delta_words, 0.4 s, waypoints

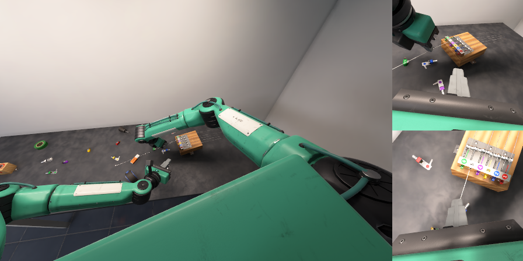R -192 704 452, 35 88 31, 78 -9 -62, 0. L -145 647 301, 31 47 83, 93 0 -36, 0. Base. Head -22 51. Camera 761, 0 78 62, 100 0 0

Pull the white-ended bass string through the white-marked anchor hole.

R right 0 L right 0 tipaway 0 B500500500
